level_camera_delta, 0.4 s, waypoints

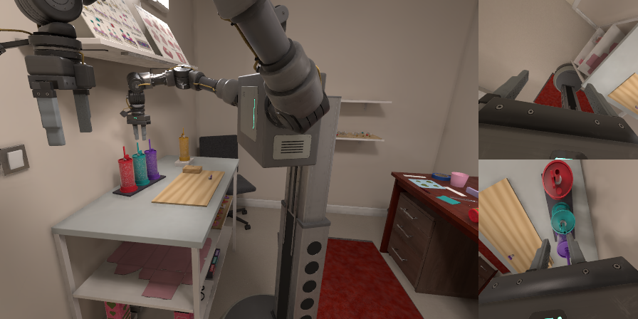R -518 261 1249, 0 100 1, -97 0 26, 33. L -299 80 429, 0 100 0, -22 0 98, 110. Base. Camera 1380, 1 28 96, 100 -2 0

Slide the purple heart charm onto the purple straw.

R624542550499494500503 L500499502500500500500 B500500500
